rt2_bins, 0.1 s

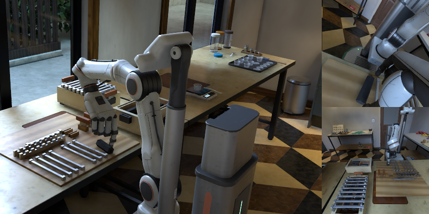R 453 -156 74, 5 -2 -100, -96 26 -5, 61, tips 21 10 177, 21 123 178, 9 62 105, -14 57 94, -31 55 85. Base. Camera -575 1061 867, 49 -79 -38, -83 -55 8

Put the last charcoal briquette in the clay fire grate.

0 128 127 122 128 128 128 136 128 128 128 128 128 128 128 128 128 128 128 128 128 128 128 128 128 128
